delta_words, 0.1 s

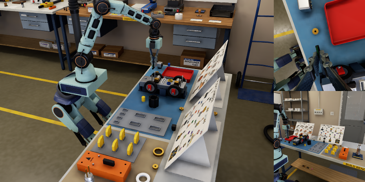R 97 740 1595, 0 100 0, 93 0 -37, 5. Base. Camera 848, -1 51 86, 100 3 0

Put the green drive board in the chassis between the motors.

R right 11 up 26 near 46 close 5
